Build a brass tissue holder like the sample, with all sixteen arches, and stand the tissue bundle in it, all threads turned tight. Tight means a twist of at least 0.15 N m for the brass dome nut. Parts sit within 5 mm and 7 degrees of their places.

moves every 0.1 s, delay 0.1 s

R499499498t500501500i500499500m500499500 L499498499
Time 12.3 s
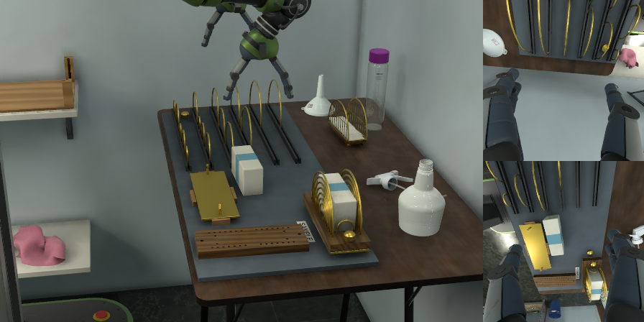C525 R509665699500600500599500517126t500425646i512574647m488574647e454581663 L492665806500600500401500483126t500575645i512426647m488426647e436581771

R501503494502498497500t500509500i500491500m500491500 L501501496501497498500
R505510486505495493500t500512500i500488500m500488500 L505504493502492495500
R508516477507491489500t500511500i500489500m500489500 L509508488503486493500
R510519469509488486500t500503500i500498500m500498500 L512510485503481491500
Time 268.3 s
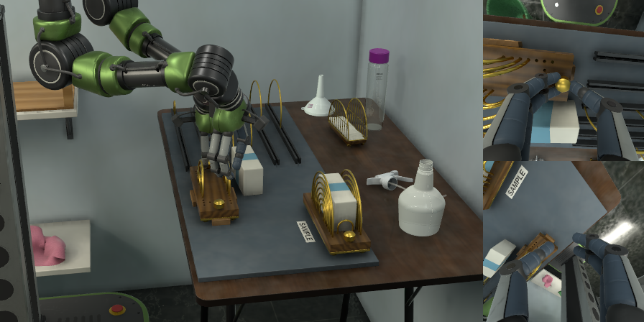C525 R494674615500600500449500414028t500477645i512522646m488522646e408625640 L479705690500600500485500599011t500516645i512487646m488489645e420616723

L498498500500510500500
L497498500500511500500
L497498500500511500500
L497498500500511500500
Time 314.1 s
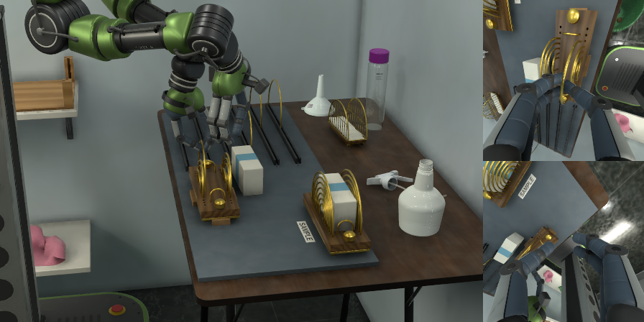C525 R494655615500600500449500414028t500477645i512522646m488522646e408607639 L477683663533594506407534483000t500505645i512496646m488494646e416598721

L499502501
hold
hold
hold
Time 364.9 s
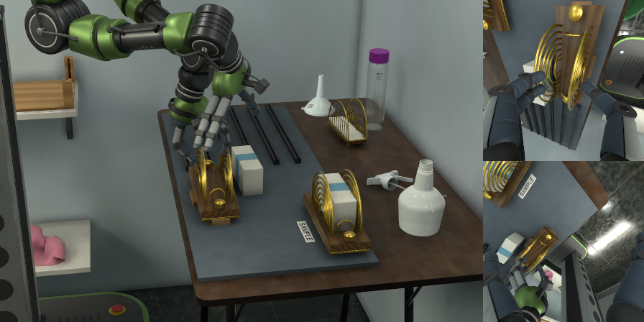C525 R493655615500600500449500414126t500397627i512602629m488602629e408607639 L480686661531594515407533488055t500536645i512465646m488465646e424592712

R499500504500499500500t500512508i500488507 L499469502
R501505517500495500500t500510506i500490506m500489507 L500454505500499500500
R503511534500490500500t500508505i500491505m500492505 L503449512500497501500
R506517550500485500500i500494504m500494504 L511459528499493503500
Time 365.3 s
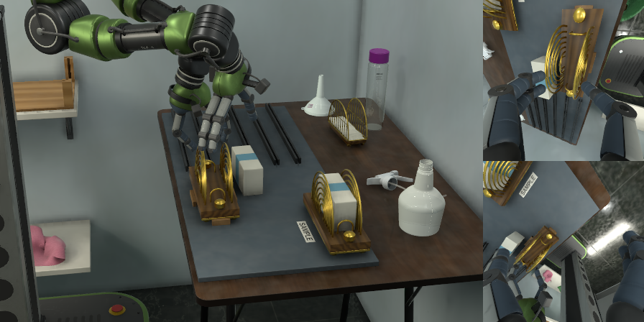C525 R494656618500600500452500412126t500411636i512589637m488588638e408607640 L480676662531594515407533487055t500537645i512465646m488465646e421595715

R508520560500482500500t500504503i500495503 L519474545498489505500
R510522565500481499500t500502501i500499501m500498501 L525490558497486506500
R510522567500480499500t500509504i500493503m500492504 L528498562496484507500
R510523567501480499500t500502501i500499500m500498501 L527503563496484507500
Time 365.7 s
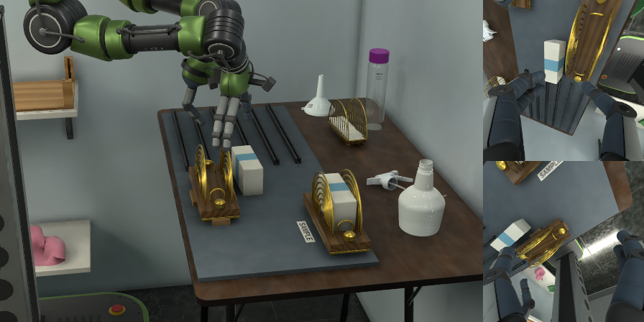C525 R496663636500600499470499405126t500416640i512584641m488583641e407607640 L486668676525596515407528475055t500537645i512465646m488465646e421598723

R509522567501480500500t500507503i500495502m500494502 L527504563496484507500
R509523567501480500500t500511505i500492504m500491504 L527505563495484506500
R509522567501479500500m500492503 L527505564495484506500
R509523567501479500500t500498501i500499502m500501501 L527505564495484505500
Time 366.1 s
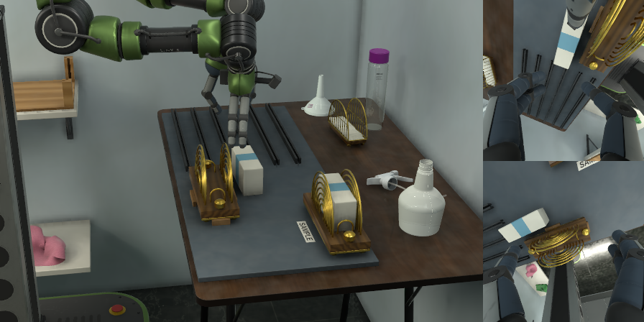C525 R499670658500600499492499400126t500426644i512576644m488575645e411607640 L495669696514598513411519458055t500537645i512465646m488465646e424598731

R509524567501480500500t500488495i500508497m500510496 L528505564494484505500
R508530562501482499500 L528505564494484505500
R507536553501484499500 L528505564494484505500
R504539536501489500500 L527505564494484505500
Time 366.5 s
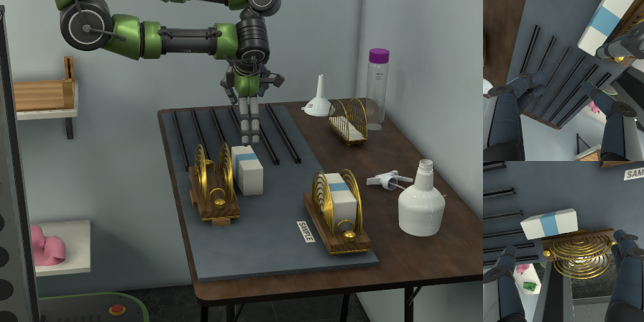C525 R502679679500600499514499401126t500417641i512581643m488581642e420606643 L503671717506599508420510441055t500537645i512465646m488465646e430597739

R501537518i500501499 L526504562494484504500
R499526506 L523503555495486503500
L518502544496489502500
L510501528497493501500
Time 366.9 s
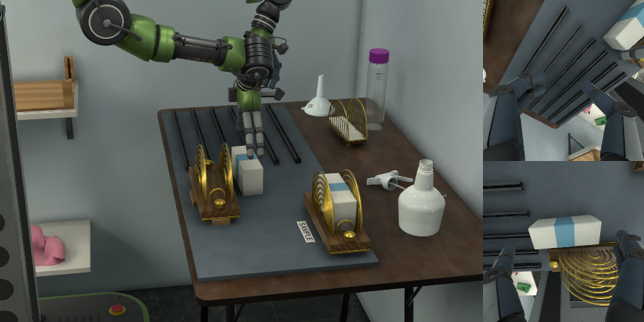C525 R503690686499600500521500402126t500416640i512582642m488583642e428604646 L511673737501600502431502428055t500537645i512465646m488465646e439593748

L504500514
hold
hold
hold
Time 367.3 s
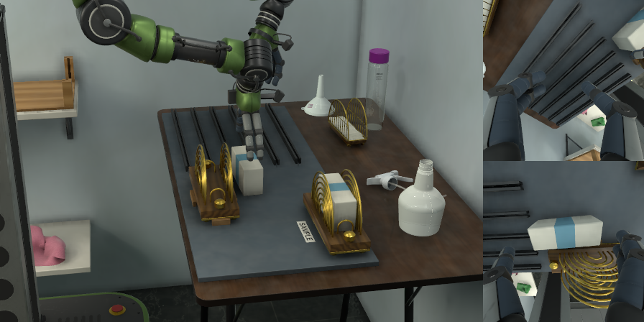C525 R502691686500600500521500402126t500416640i512583641m488583642e429604646 L513673742500600500434500425055t500537645i512465646m488465646e442590751

hold
L499499500
R500499500 L499499500
L499499499
R500499500
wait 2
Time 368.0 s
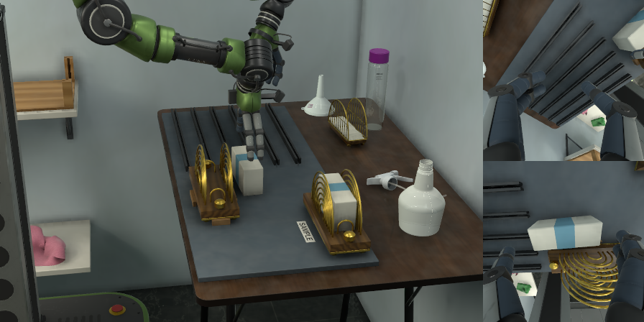C525 R503691686500600500521500402126t500416640i512583641m488583642e429604646 L513673742500600500434500425055t500537645i512465646m488465646e443590751

hold
R499510499
R500520498
R500527498
R499527498
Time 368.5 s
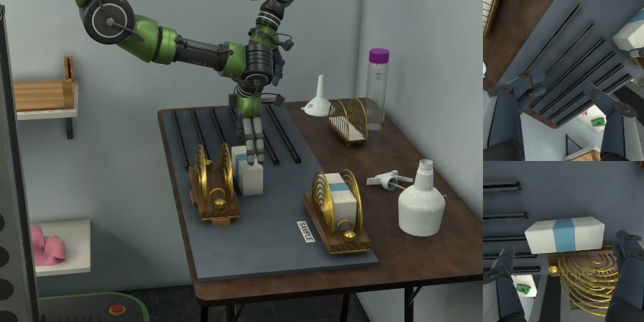C525 R503695686499600500521500402126t500416640i512583641m488583642e430604646 L513673742500600500434500425055t500537645i512465646m488465646e443590751

R499519499
hold
hold
R499500500500500499500
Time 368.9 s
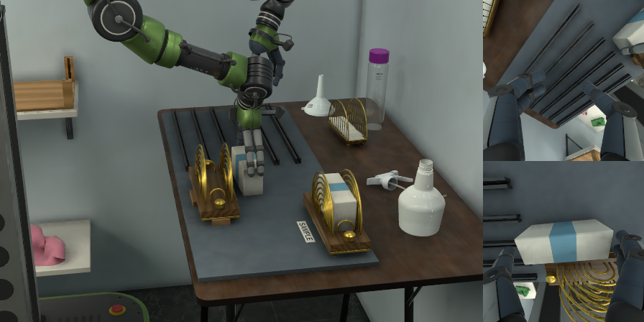C525 R503701685499600500521500402126t500416640i512583641m488583642e434603647 L513673742500600500434500425055t500537645i512465646m488465646e443590751

hold
hold
Rt500506504i500496503m500494504
hold
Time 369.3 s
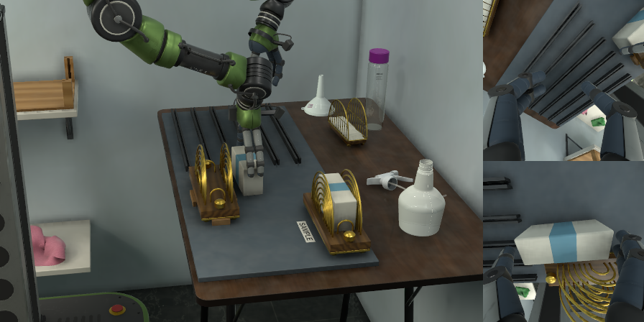C525 R503701685500600500521500402126t500416640i512583641m488583642e434603647 L513673742500600500434500425055t500537645i512465646m488465646e443590751

Rt500507504i500495503m500493504
Rt500508502i500494503m500492502
Rt500506502i500494503m500496502
Rt500501500i500494502m500499500
